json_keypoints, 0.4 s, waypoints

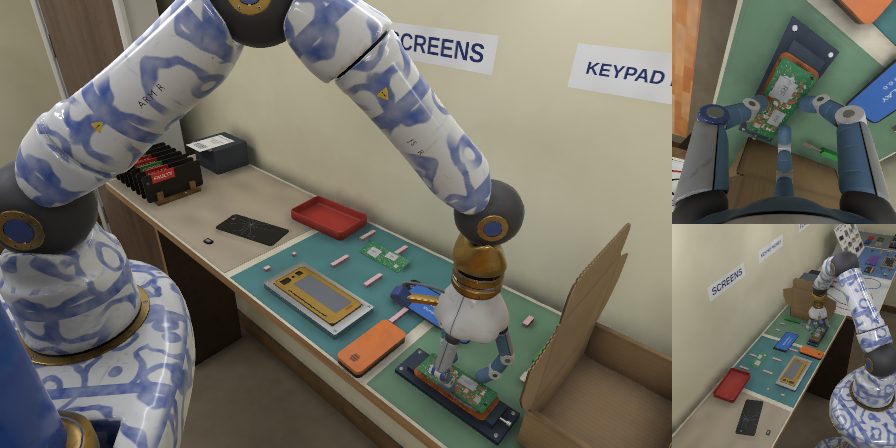R -2 -501 861, -1 -1 -100, 63 -78 0, 40, tips 0 -29 147, 24 15 147, -24 15 147. Base. Camera -416 -290 1360, 85 -8 -51, -10 -100 -1
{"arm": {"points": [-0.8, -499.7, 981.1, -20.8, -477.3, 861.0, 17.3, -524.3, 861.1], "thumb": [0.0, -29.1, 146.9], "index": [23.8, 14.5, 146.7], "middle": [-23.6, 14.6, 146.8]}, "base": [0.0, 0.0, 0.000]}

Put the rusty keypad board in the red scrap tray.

{"arm": {"points": [-0.8, -499.4, 996.4, -16.1, -483.0, 876.3, 12.5, -518.3, 876.4], "thumb": [0.0, -26.7, 146.5], "index": [21.9, 12.3, 146.0], "middle": [-21.9, 12.2, 146.1]}}
